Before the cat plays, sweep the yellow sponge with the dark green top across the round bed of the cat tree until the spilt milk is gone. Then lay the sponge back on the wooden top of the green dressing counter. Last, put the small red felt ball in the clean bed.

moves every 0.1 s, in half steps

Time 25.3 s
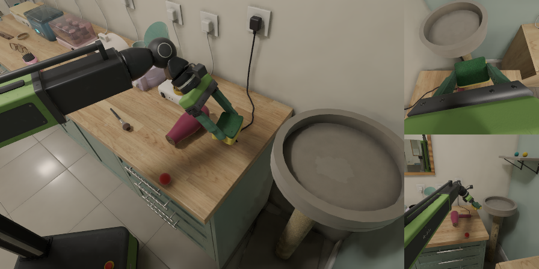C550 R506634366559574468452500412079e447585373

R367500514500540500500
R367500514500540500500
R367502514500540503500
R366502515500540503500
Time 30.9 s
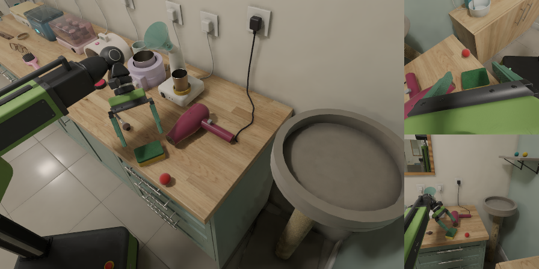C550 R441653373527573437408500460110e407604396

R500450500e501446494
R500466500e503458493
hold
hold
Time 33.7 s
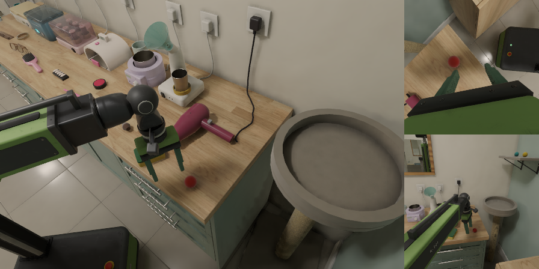C550 R464663346505599487408500461072e435597347

R585506488521500509500
R576504489520500508500
R556502492516500506500
R537500493512500503500
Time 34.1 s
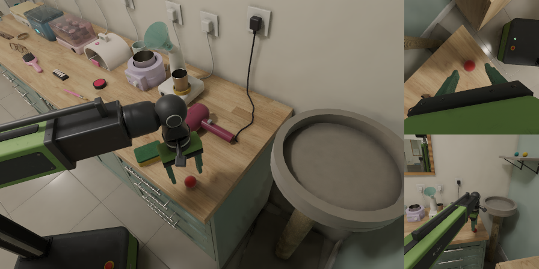C550 R476664345500600499408500461072e451597339

hold
hold
hold
R501500502
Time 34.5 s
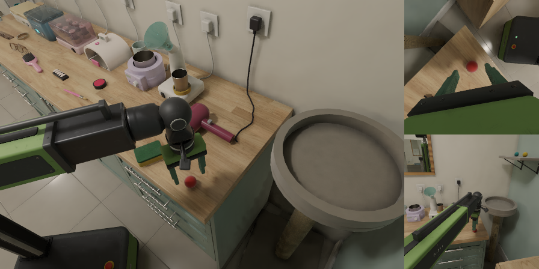C550 R478664344500600500408500461072e454597337

R501510502e501510502
R500526500e501526502
R500544500e500542500
R500554500e500552500
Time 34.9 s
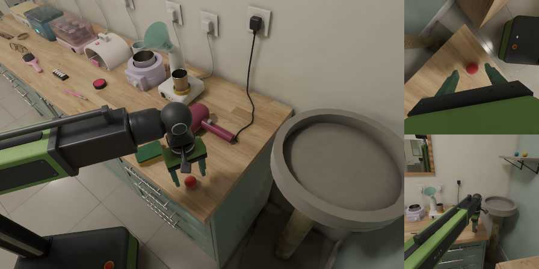C550 R478668344500600500408500461072e454600337

R502554499e501554502
R500544500e501544502
hold
R500508500
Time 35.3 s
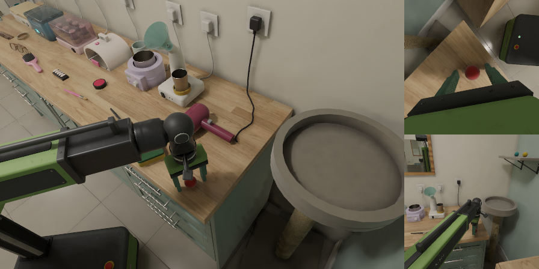C550 R478675344500600500408500461072e454608337

hold
hold
hold
R500500500500500500460
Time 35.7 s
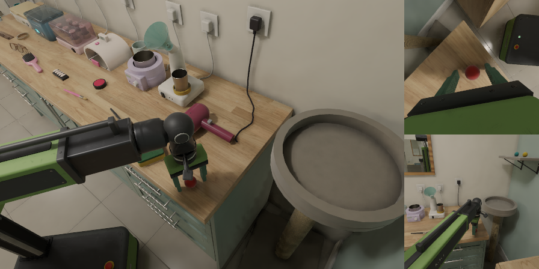C550 R478675344500600500408500461072e454608337

R500500500500500500460
R500500500500500500463
hold
hold
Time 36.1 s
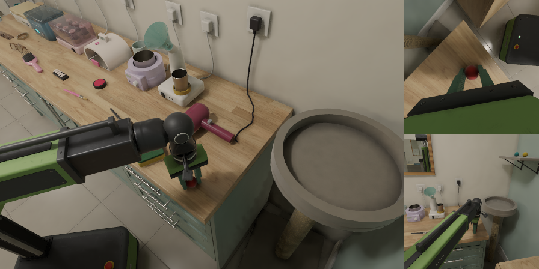C550 R478675344500600500408500461034e454608337

hold
hold
R500500500500500500497
hold
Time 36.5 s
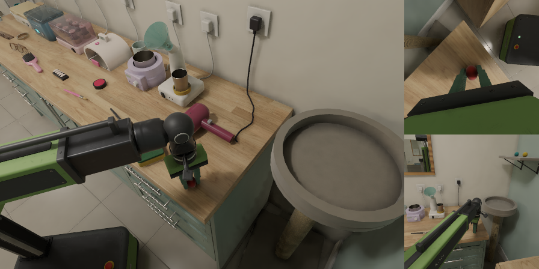C550 R478675344500600500408500461030e454608337

hold
R500498500
R500488500e501488502
R500474500e501474502
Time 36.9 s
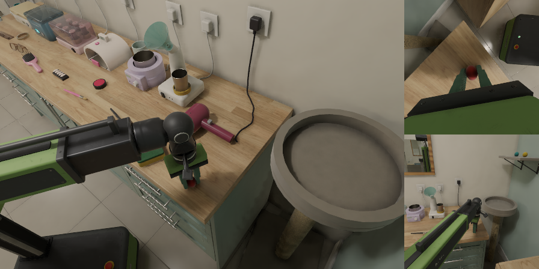C550 R478674344500600500408500461030e454608337

R500456500e501460502
R500442500e501450502
R500430500e501446502
R500432500e501446502
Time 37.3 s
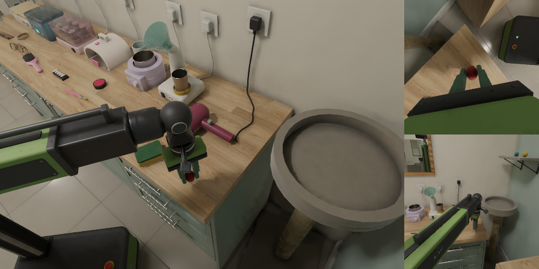C550 R478665344500600500408500461030e454600337

R500432500e501446502
R500432500e501446502
R500434500e501446502
R502432499e501446502
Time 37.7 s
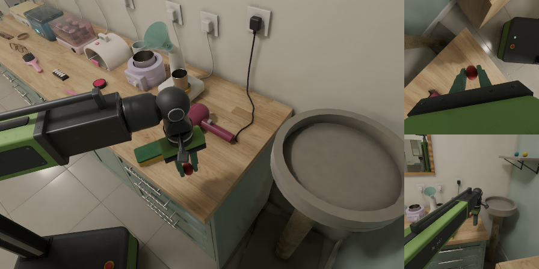C550 R478655344500600500408500461030e454590337

R502430499e501446502
R500432500e501446502
R500432500e501446502
R500436500e501446502
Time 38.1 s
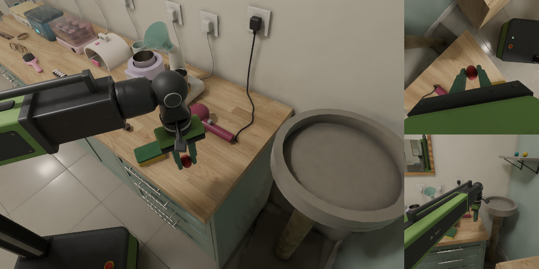C550 R478645344500600500408500461030e454580337

R500444500e501446502
R500460500e501460502
hold
hold
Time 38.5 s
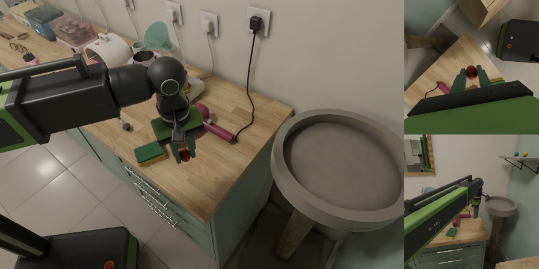C550 R478639344500600500408500461030e454572337

hold
R517500500497494500500
R538498498494486499500
R572498497491474494500
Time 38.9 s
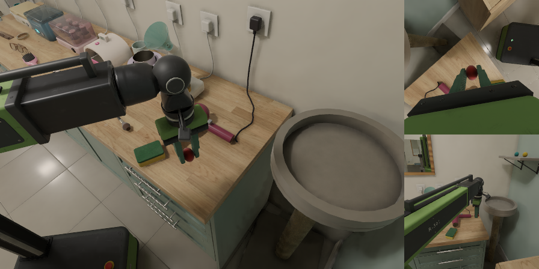C550 R482639344500600498410500456030e456572338

R603498495487464492500
R624498494485456489500
R634496495485452489500
R637494495485450486500
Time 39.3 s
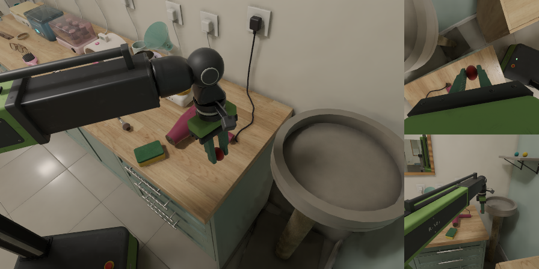C550 R503639343508599491425500434030e472572342

R639492494487450485500
R640492495487450482500
R640490495487450482500
R639488498489450481500
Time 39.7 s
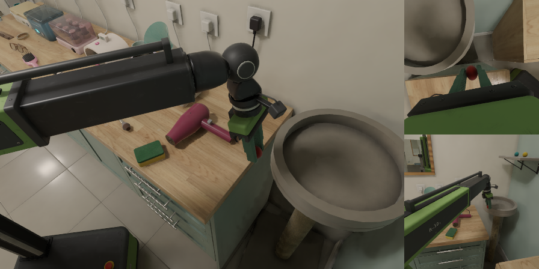C550 R528637343520597487448499414030e488572345

R639486498490450480500
R639484498493450480500
R639482501495452479500
R636482501496452478500
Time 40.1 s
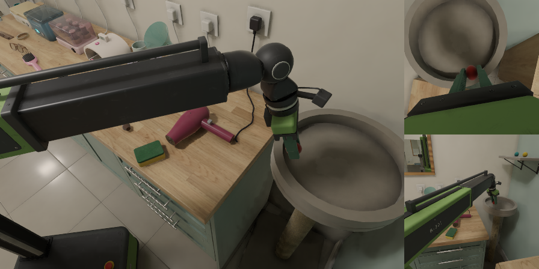C550 R552635343534594491476500403030e503572343

R632480501498454480500
R616482500499458481500
R597484501498464484500
R570486501501474487500
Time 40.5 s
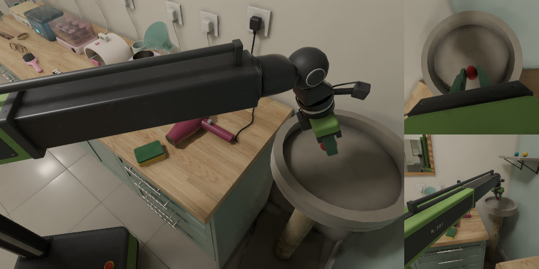C550 R572632343544590500501499400030e517572339

R546490502501484492500
R523494501501492494500
hold
hold
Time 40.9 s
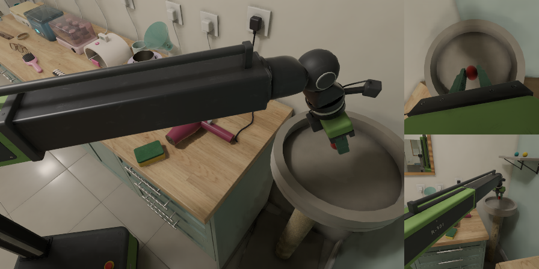C550 R576631343547588503506500400030e521572337

R500498500
hold
hold
hold
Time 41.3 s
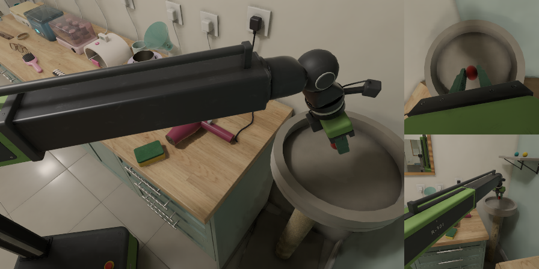C550 R576631343547588503506500400030e520572337

R500504500
R500516500e502514499
R500532500e502532499
R500550500e504544499
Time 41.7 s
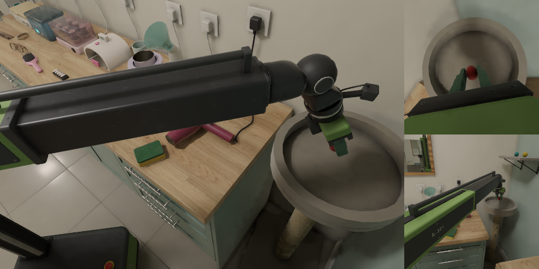C550 R576634343547588503506500400030e521574337

R500564500e510552500
R500566500e510554500
R500566500e507554500
R500562500e504554499
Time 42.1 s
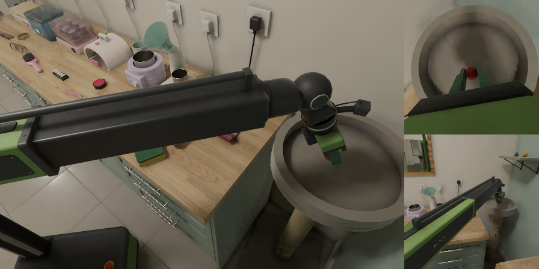C550 R576644343545589502506500400030e521584337

R500556500e499554498
R500544500e492548499
R500526500
hold
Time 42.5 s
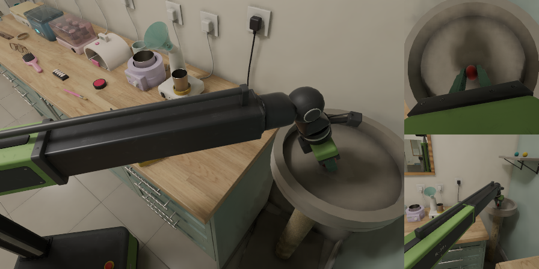C550 R576652343547588503506500400030e521593337

hold
hold
hold
R500500500500500500534
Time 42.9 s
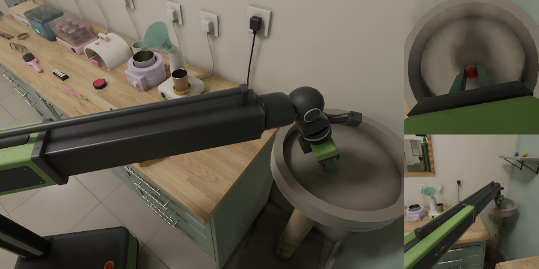C550 R576652343547588503506500400030e520593337

hold
hold
hold
hold
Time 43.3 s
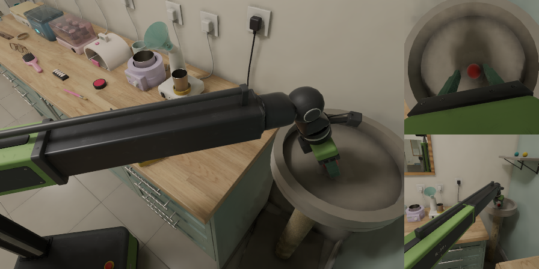C550 R576652343547588503506500400064e520593337

hold
hold
hold
hold
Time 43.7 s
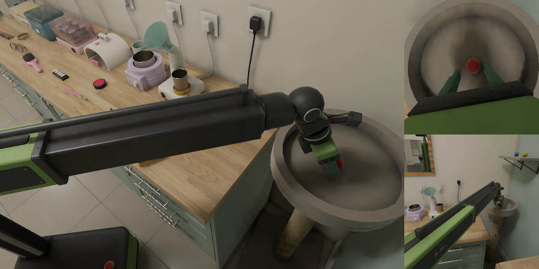C550 R576652343547588503506500400064e520593337

hold
R500492500e502492499
R500478500e502478499
R500458500e499462498
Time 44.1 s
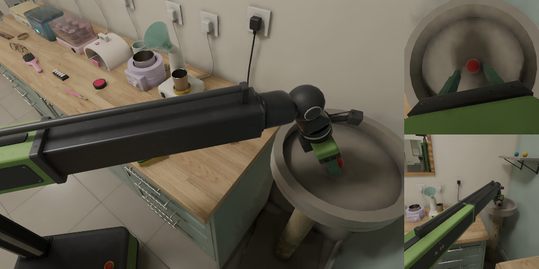C550 R576650343547588503506500400064e520591337

R500442500e494450499
R500432500e492446499
R500432500e492446499
R500436500e496446498
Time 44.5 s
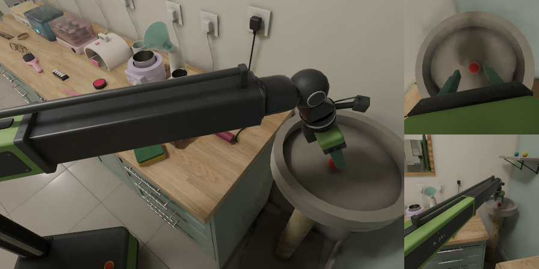C550 R576639343548587503506500400064e519582337

R500440500e502446499
R500452500e510448500
R500470500e510466500
hold
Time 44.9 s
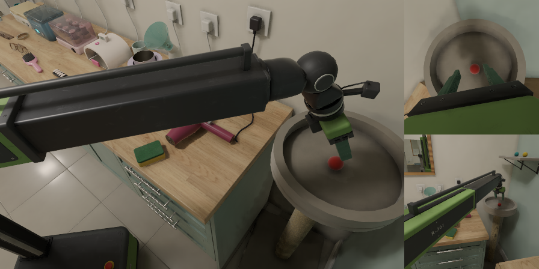C550 R576632343547588503506500400064e520573337

hold
hold
R485500496500500500540
R465500493500500500540
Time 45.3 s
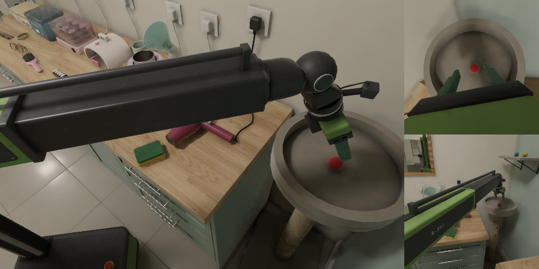C550 R575632343547588503506500400074e520573337

R432500488500500500540
R402500484500500500529
R383500481
R374500480
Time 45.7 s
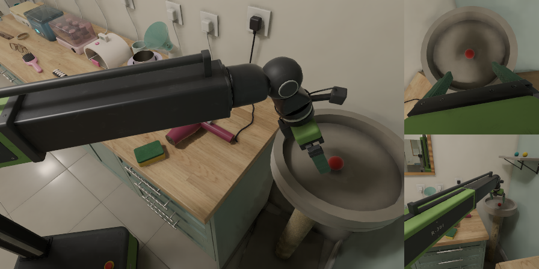C550 R558632340547588503506500400110e505573334

R373500478
R376502478
R389502484
R409502487
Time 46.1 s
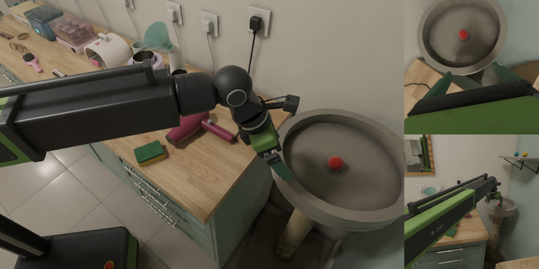C550 R537632336547588503506500400110e483573330

R436502490
R458502493
R478502496
hold
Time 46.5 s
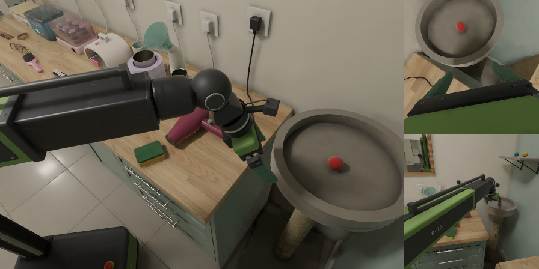C550 R530632335547588503506500400110e474573329

hold
hold
hold
hold
